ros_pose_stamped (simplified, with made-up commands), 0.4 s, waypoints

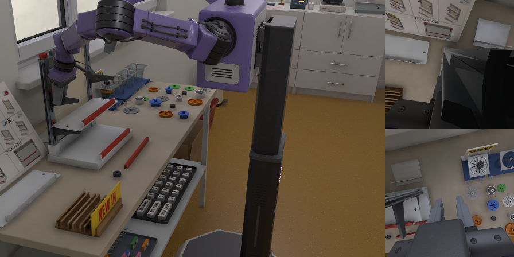R 593 -182 1074, 30 -1 -96, -1 -100 1, 27. L 579 246 999, 27 -4 -96, -1 -100 4, 11. Base. Camera -199 1437 1521, 23 -88 -41, -96 -26 3
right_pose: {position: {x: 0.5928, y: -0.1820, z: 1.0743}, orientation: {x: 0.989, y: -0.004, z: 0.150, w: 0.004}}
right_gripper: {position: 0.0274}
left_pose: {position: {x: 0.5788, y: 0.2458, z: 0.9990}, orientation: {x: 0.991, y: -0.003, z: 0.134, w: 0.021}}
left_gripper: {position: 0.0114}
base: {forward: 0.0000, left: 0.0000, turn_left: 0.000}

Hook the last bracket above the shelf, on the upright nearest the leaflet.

right_pose: {position: {x: 0.5949, y: -0.1819, z: 1.0730}, orientation: {x: 0.989, y: -0.005, z: 0.149, w: 0.005}}
left_pose: {position: {x: 0.5829, y: 0.2461, z: 0.9958}, orientation: {x: 0.990, y: -0.002, z: 0.136, w: 0.025}}
left_gripper: {position: 0.0244}
base: {forward: 0.0001, left: 0.0000, turn_left: 0.000}
